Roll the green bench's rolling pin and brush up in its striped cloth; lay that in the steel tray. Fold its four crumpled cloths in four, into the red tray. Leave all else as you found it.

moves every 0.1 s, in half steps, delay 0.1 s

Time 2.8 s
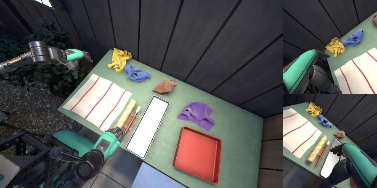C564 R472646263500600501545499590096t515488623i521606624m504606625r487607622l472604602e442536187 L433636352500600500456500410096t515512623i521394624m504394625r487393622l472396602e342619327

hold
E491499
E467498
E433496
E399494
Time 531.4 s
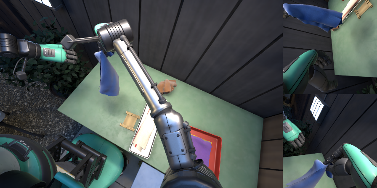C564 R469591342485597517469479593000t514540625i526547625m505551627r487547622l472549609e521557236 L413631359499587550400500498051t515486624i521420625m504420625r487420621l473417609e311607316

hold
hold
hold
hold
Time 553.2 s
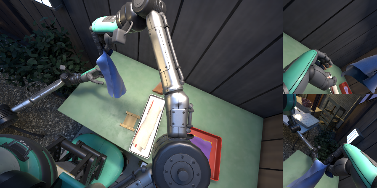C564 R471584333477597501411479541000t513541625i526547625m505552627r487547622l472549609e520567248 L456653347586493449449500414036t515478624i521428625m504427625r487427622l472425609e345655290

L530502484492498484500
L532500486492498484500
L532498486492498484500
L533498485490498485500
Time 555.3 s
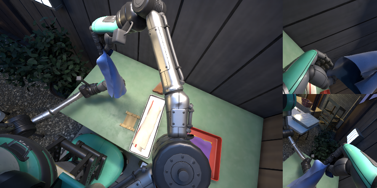C564 R471584333477597501411479541000t513541625i526547625m505552627r487547622l472549609e520567248 L478649336582465454451500413027t515475624i521432625m504432625r487432622l472430609e367659280

Lt500497500i500505500m500505500r500505500l500505500
Lt500497500i500505500m500505500r500505500l500505500
Lt500497500i500505500m500505500r500505500l500505500
Lt500496500i500505500m500505500r500505500l500505500
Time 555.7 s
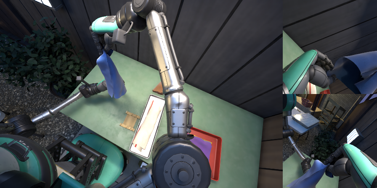C564 R471584333477597501411479541000t513541625i526547625m505552627r487547622l472549609e520567248 L478649336582465454451500413018t515471624i521439626m504439625r487438622l472436609e367659280

Lt500496500i500506500m500505500r500505500l501505500
Lt500496500i500506500m500505500r500505500l501505500
Lt500496500i500506500m500505500r500505500l500505500
Lt500496500i500506499m500505500r500505500l500505500
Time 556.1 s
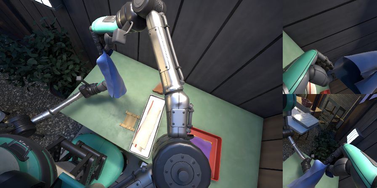C564 R471584333477597501411479541000t513541625i526547625m505552627r487547622l472549609e520567248 L478649336582465454451500413007t515467624i521445626m504445625r487445622l473442609e367659280

Lt500496500i500506498m500505500r500505500l500505500
Lt499496500m500505500r500505500l500505500
Lt500495500i500503499m500504500l500504500
Lt500494500
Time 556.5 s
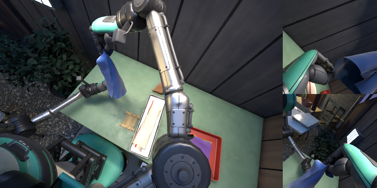C564 R471584333477597501411479541000t513541625i526547625m505552627r487547622l472549609e520567248 L478649336582465454451500413000t515464625i521451625m504451626r487451622l472449609e367659280

Lt500493499
Lt500495499i499501500m500502499
Lt501487496i499506498m500505498
Lt502480492i499511496m501507496
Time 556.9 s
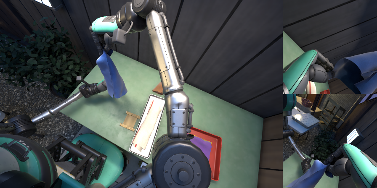C564 R471584333477597501411479541000t513541625i526547625m505552627r487547622l472549609e520567248 L478649336582465454451500413000t515462625i521449626m504452626r487453622l472451609e367659280

Lt503475490i499513495m501508496
Lt503476490
Li497512495
Lm501507496
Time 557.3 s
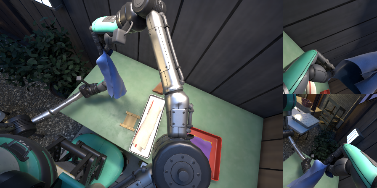C564 R471584333477597501411479541000t513541625i526547625m505552627r487547622l472549609e520567248 L478649336582465454451500413000t515459625i523451625m504453626r487453622l472451609e367659280

hold
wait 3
R506500498498502501500 L492496503503500505500
R513500494498506501500 L486492507507500507500
R520498491497510502500 L476488511512502511500
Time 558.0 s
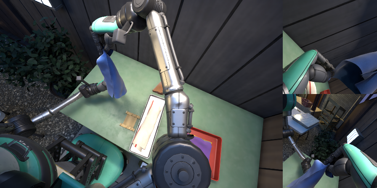C564 R471584333477597501411479541000t513541625i526547625m505552627r487547622l472549609e520567248 L478649337582466454451500413000t514459624i521451625m504453626r487453622l472451609e366659280

R525498488495512503500e510496476 L470484516516502516500
R534500486495514506500 L463478520519502521500
R536502485495518506500 L460472520522502521500
R536502485495518506500 L459468518523502523500
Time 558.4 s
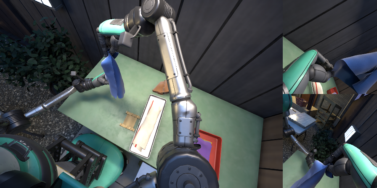C564 R477584330474597500416478549000t513541625i526547625m505552627r487547622l472549609e523568243 L472647340584481450450504414000t514459624i521451625m504453626r487453622l472451609e356657287

R536504485495518506500 L462468519523502523500
R534506486495518506500 L462466519523504523500
R533510488493518504500 L464462517523504523500e437442564
R531514489493518504500 L465458516523502523500
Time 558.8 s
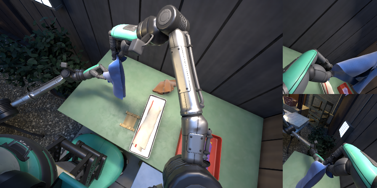C564 R483584328470596500423476559000t513541625i526547625m505552627r487547622l472549609e526570236 L465642343585500448448509415000t514459624i521451625m504453626r487453622l472451609e343650299

R530516491495518506500 L468458514523502523500
R528520491495518506500 L470456513524504525500
R526520492495518506500 L473454511524504525500
R524522493493518507500 L473452511523502523500
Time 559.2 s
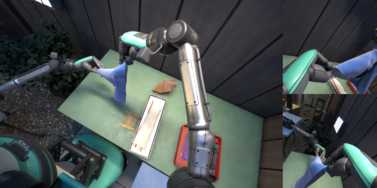C564 R489587326466594500433476570000t513541625i526547625m505552627r487547622l472549609e528572230 L458634347582523448445514418000t514459624i521451625m504453626r487453622l472451609e331636311

R523522494493518507500 L475452510523502523500
R518524495495518506500e505504475 L477450509523504523500
R515524497495518506500 L481448508523504523500
R513524498495518506500 L485448506523502523500
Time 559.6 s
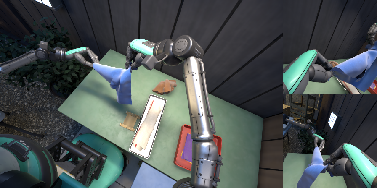C564 R494593324461592500445476580000t513541625i526547625m505552627r487547622l472549609e529574225 L452624349575547453440518422000t514459624i521451625m504453626r487453622l472451609e326625318

R512526499493518504500 L488448503524502525500
R510528500495520506500 L489448502524502525500
R508526502495518506500 L491448501523502523500
R508524502495516506500 L493450500521502520500e513460523
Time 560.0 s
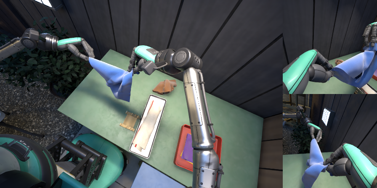C564 R497598325457590502457478588000t513541625i526547625m505552627r487547622l472549609e530576221 L449614350564566462436520426000t514459624i521451625m504453626r487453622l472451609e327616323

R504522502495514503500 L494456499518502519500
R501518502497512502500 L497466499515502514500
R501512502498508501500 L499478498510502510500
R500506500498504501500 L499488498
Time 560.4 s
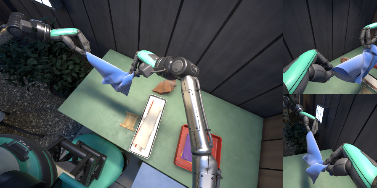C564 R498603325455589504467480592000t513541625i526547625m505552627r487547622l472549609e531577219 L447605351554579471432521430000t514459624i521450625m504453626r487453622l472451609e330609327

R500502500
hold
L500500500
hold
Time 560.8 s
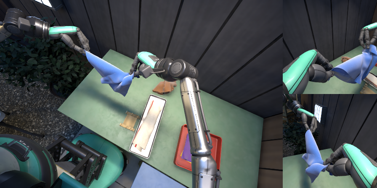C564 R498604325454589504469480593000t513541625i526547625m505552627r487547622l472549609e531577218 L447604351553580472431521430000t514459624i521450625m504453626r487453622l472451609e330608328

hold
hold
hold
hold
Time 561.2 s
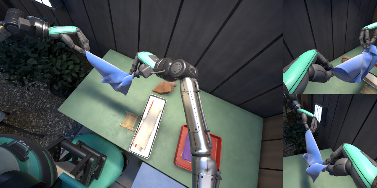C564 R498604325454589504469480593000t513541625i526547625m505552627r487547622l472549609e531577218 L447604351553580472431521430000t514459624i521450625m504453626r487453622l472451609e330608328

hold
hold
hold
hold
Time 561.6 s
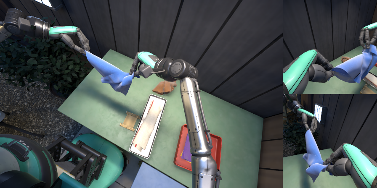C564 R498604325454589504469480593000t513541625i526547625m505552627r487547622l472549609e531577219 L447604351553580472431521430000t514459624i521450625m504453626r487453622l472451609e330608328

R502496499t504520492i494493497m500494496r500503501l499503501 L500494500
R505494497t502501498i495507501m499508499r499511501l497514502 L500488500
R509490496t502479500i498523502m499522499r498529502l499527501 L500482500
R511488495t504474501i500530501m500524500r499529500l501527499 L500478500
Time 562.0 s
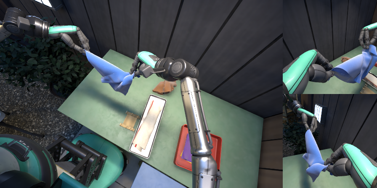C564 R498603325454589504469480593000t511541624i522549625m504554626r487551622l471553610e531577218 L447603351553580472431521430000t514459624i521450625m504453626r487453622l472451609e331608328

R513486494t503474500i499525499m500518500r501520499 L500472500
R513488491t501488499i499515498m500510499r502508498l502510498 L500472500
R508492494t500496499i499505499m500504499 L499482498
L499492498
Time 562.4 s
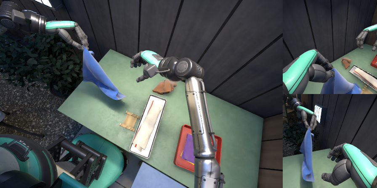C564 R501601324454589504469480593050t515514624i521579626m504579626r487580622l472580609e531577217 L447598351553580472431520430000t514459624i521450625m504453626r487453622l472451609e332606330

hold
R500500500
hold
hold
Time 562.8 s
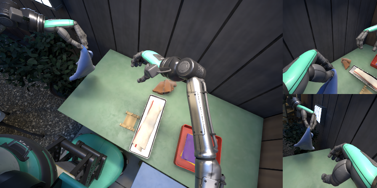C564 R501601323454589504469480593052t515513624i521580625m504580625r488580622l473583609e531577217 L447597350553580472431521430000t514459624i521450625m504453626r487453622l472451609e332606330

hold
hold
hold
hold
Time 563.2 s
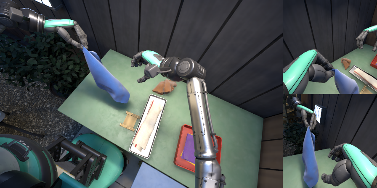C564 R501601323454589504469480593052t515513624i521580625m504580625r488580622l473583609e531577217 L447597350553580472431521430000t514459624i521450625m504453626r487453622l472451609e332606330

R500504500499500503500 L500498500504502502500
R501510502497500507500 L500496500509502503500
R501518504494500509500 L500494500512504504500
R500526507493500512500 L500494500516504506500
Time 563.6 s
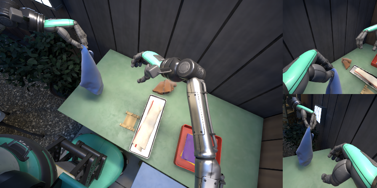C564 R501602324452588503470480593052t515513624i521580625m504580625r488580622l473583609e531578218 L447597351552582474431522431000t514459624i521450625m504453626r487453622l472451609e333606330

R498532508492500513500 L500494500520506508500
R497536509491500516500 L502492499523508509500
R495538511490500517500 L501492497523508509500
R495540513490500517500e498510526 L499492498523506509500
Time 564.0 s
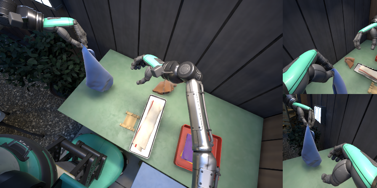C564 R501607325446584499471482594052t515513624i521580625m504580625r488580622l473583609e531580221 L447596351547586481427526437000t514459624i521451625m504453626r487453622l472451609e334604331

R493540512490500517500 L499494498524506510500
R493540512491500516500 L500492500524508510500
R492542513491500516500e498534526 L501494497523508509500
R492540513490500517500e497538524 L502494499523508509500
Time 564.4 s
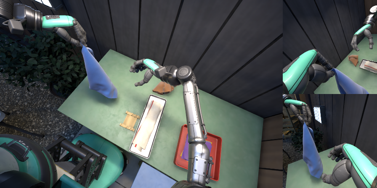C564 R499615327436576493473486595052t515513624i521580625m504580625r488580622l473583609e530583226 L447595351541591494422531445000t514459624i521451625m504453626r487453622l472451609e335602332

R490542514490500517500e495540525 L501494497523508509500
R490540514491500518500e492540524 L499494498524506508500
R487544513491502518500e491542523 L499494498525506505500
R487544513491502518500e490544524 L499494498525508505500
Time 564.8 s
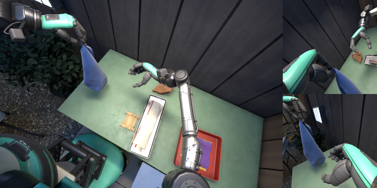C564 R497624330426566487474490596052t515513624i521580625m504580625r488580622l473583609e529591231 L446594352534593510417535456000t514459624i521451625m504453626r487453622l472451609e336600332

R486546515489502520500e487546523 L499496498525508505500
R482546517489502520500e484548523 L499496498524508503500
R481546518489504520500e482548524 L499496498524508503500
R478546517491504518500e481548525 L499496498524508503500
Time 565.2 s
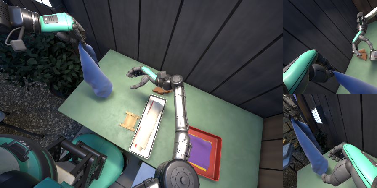C564 R494633333417554484477493597052t515513624i521580625m504580625r488580622l473583609e527601236 L446593352533591525414539467000t514459624i521451625m504453626r487453622l472451609e335599332

R478546517491502518500e476548526 L501496497524506503500
R476546519491502518500e473550528 L499496498524506503500
R479544519491502518500e469548526 L499496498522508504500
R480538516491504516500e471542522 L499496498519506504500
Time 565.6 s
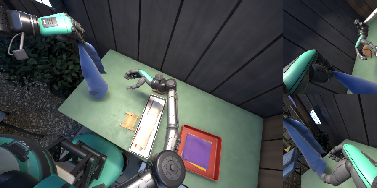C564 R489642337410541482479497598052t515513624i521580625m504580625r488580622l473583609e522611242 L446592352532587539412542479000t514459624i521451625m504453626r487453622l472451609e334599332

R485528513493502512500e477530516 L499498498516504502500
R488520508496502508500e483520511 L499498498510504500500
Re492512506 L500500500506502501500
R498502501
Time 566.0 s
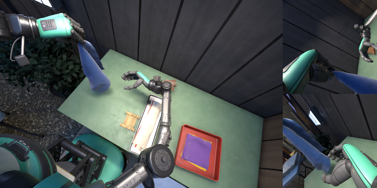C564 R486649340407531481480500598052t515513624i521580625m504580625r488580622l473583609e517618246 L446591352532582547410542487000t514459624i521451625m504453626r487453622l472451609e333599332

hold
hold
hold
hold
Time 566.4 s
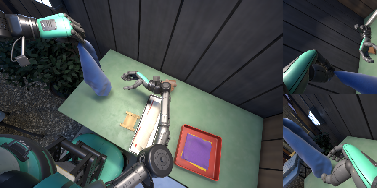C564 R486649340407531482481500598052t515513624i521580625m504580625r488580622l473583609e517618246 L446591352532582548410542487000t514459624i521451625m504453626r487453622l472451609e333599332

hold
hold
hold
hold
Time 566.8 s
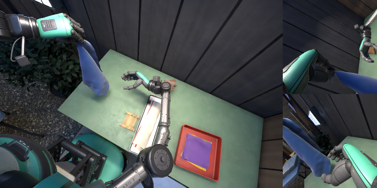C564 R486649340407531482481500598052t515513624i521580625m504580625r488580622l473583609e517618246 L446591352532582548410542487000t514459624i521451625m504453626r487453622l472451609e333599332

hold
hold
hold
hold
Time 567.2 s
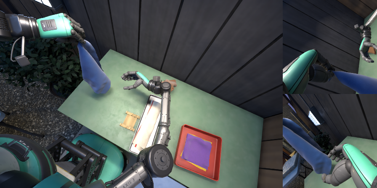C564 R486649340407531482481500598052t515513624i521580625m504580625r488580622l473583609e517618246 L446591352532582548410542487000t514459624i521451625m504453626r487453622l472451609e333599332

hold
hold
hold
hold
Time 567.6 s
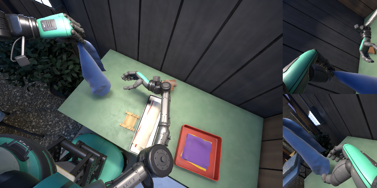C564 R486649340407531482481500598052t515513624i521580625m504580625r488580622l473583609e517618246 L446591352532582548410542487000t514459624i521451625m504453626r487453622l472451609e333599332

hold
hold
hold
hold
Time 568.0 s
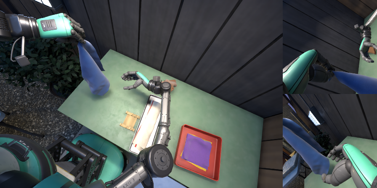C564 R486649340407531482481500598052t515513624i521580625m504580625r488580622l473583609e517618246 L446591352532582548410542487000t514459624i521451625m504453626r487453622l472451609e333599332

hold
hold
hold
hold
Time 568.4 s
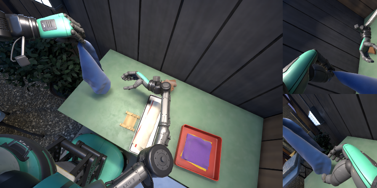C564 R486649340407531482481500598052t515513624i521580625m504580625r488580622l473583609e517618246 L446591352532582548410542487000t514459624i521451625m504453626r487453622l472451609e333599332

hold
hold
hold
hold
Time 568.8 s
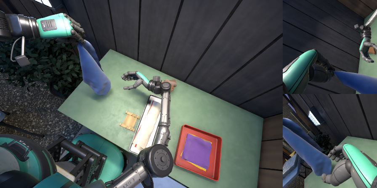C564 R486649340407531482481500598052t515513624i521580625m504580625r488580622l473583609e517618246 L446591352532582548410542487000t514459624i521451625m504453626r487453622l472451609e333599332

hold
hold
hold
hold
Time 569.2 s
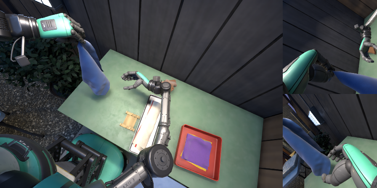C564 R486649340407531482481500598052t515513624i521580625m504580625r488580622l473583609e517618246 L446591352532582548410542487000t514459624i521451625m504453626r487453622l472451609e333599332

hold
hold
hold
hold
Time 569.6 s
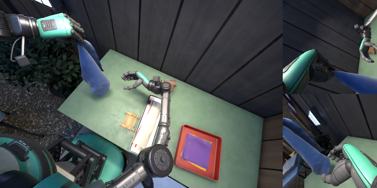C564 R486649340407531482481500598052t515513624i521580625m504580625r488580622l473583609e517618246 L446591352532582548410542487000t514459624i521451625m504453626r487453622l472451609e333599332

hold
hold
hold
hold
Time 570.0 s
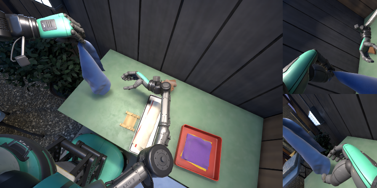C564 R486649340407531482481500598052t515513624i521580625m504580625r488580622l473583609e517618246 L446591352532582548410542487000t514459624i521451625m504453626r487453622l472451609e333599332

hold
hold
hold
hold
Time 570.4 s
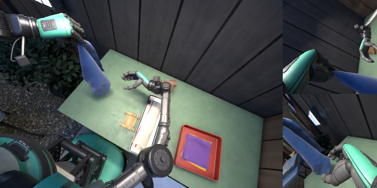C564 R486649340407531482481500598052t515513624i521580625m504580625r488580622l473583609e517618246 L446591352532582548410542487000t514459624i521451625m504453626r487453622l472451609e333599332

hold
hold
hold
hold
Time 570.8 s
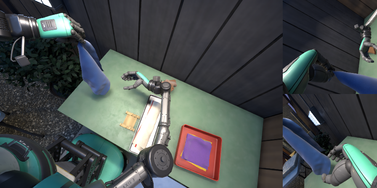C564 R486649340407531482481500598052t515513624i521580625m504580625r488580622l473583609e517618246 L446591352532582548410542487000t514459624i521451625m504453626r487453622l472451609e333599332

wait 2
Rt500504500i500497500m500497500r500497500l500496500 L499498498500504500500
R497500499t500505500i500495500m500495500r500495500l500495500 L499498498500508500500
R494500502500502500500t500502500i500499500m501500500e497512495 L497498499500514500500
R491500501501504502500t500507500i500497500m500499500e497516492 L496500498500520500500
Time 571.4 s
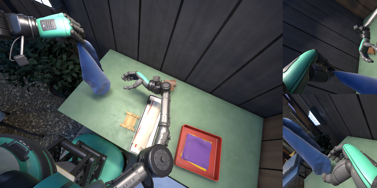C564 R485649340407531482481500598047t515516624i521578625m504578625r488578622l473580609e517618246 L446591352533582547410542490000t514459624i521451625m504452626r487453622l472451609e332599331

R491500501499504503500t500501500m500498500e496514491 L495500496500524500500
R491498501499504503500t500504500i500497500m500498500e499512491 L495500496499528498500
R489500502499504503500t500499500i500499500m500498500e499512491 L494498499499528498500
R491502501501504502500e498512489 L494498499500528500500
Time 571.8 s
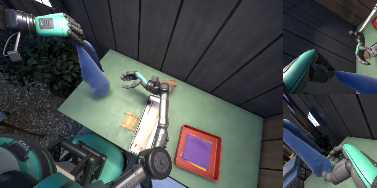C564 R484649341406529484483500599041t515520624i521575625m504576625r488576622l473578609e516621244 L446591351540582541409542505000t514459624i521451625m504452626r487453622l472451609e329599330

R491500501500504500500i500501500e498508489 L494498499500528500500
R491500501498506501500 L495498496498530501500
R491500501499506503500 L495498496497530499500
R491500501 L495498496499530498500
